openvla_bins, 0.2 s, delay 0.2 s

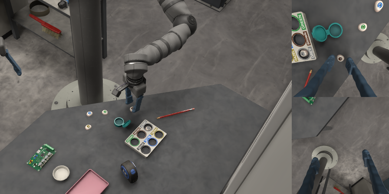R -539 -83 1341, -7 61 79, -95 19 -23, 124. L -54 32 1498, -7 60 79, -57 -68 47, 33. Camera 2048, 7 -60 -79

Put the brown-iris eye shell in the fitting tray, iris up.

128 128 128 128 128 128 255 120 118 136 127 140 144 57
